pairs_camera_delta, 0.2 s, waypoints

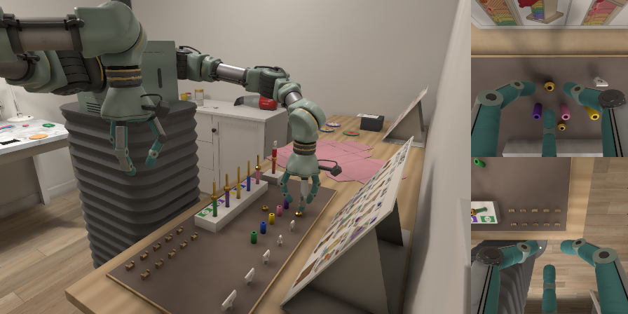R -196 12 582, 1 94 35, -89 16 -43, 35, tips 0 -26 146, 22 13 146, -23 13 146. L 184 126 844, 0 94 35, -5 35 -93, 43, tips 0 29 146, 26 -15 146, -25 -15 146. Base. Camera 1274, 0 -94 -35

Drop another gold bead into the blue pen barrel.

R: position x=+0 y=+1 z=+0 grip=-1 thumb thumb_x=+0 thumb_y=+0 thumb_z=+0 index index_x=+0 index_y=+0 index_z=+0 middle middle_x=+0 middle_y=+0 middle_z=+0 | L: position x=-1 y=+5 z=+2 grip=-1 thumb thumb_x=+0 thumb_y=-2 thumb_z=+0 index index_x=-2 index_y=+1 index_z=+0 middle middle_x=+1 middle_y=+1 middle_z=+0 | base forward=+0 left=+0 turn_left=+0.0
